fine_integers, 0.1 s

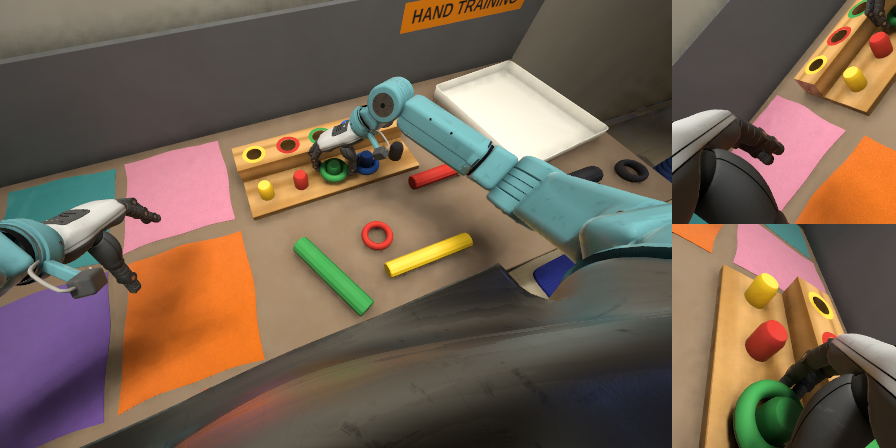R 536 -185 842, 0 0 -100, 58 82 0, 67, tips 15 6 124, 21 88 125, 4 87 125. L 399 197 962, 0 0 -100, -97 26 0, 96, tips 15 12 123, 21 -106 124, 4 -106 125. Base. Head -22 61. Camera 132 -25 1338, 45 -18 -87, -38 -93 0
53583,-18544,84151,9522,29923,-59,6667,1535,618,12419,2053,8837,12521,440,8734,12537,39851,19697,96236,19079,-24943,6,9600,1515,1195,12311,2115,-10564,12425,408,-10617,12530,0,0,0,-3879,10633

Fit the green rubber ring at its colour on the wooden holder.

53584,-18544,83543,9524,29918,-55,5166,1620,1392,12421,2044,8269,12526,445,8492,12524,39848,19700,96236,19079,-24943,6,9600,1514,1192,12312,2123,-10561,12426,411,-10614,12531,0,4,0,-3879,10633
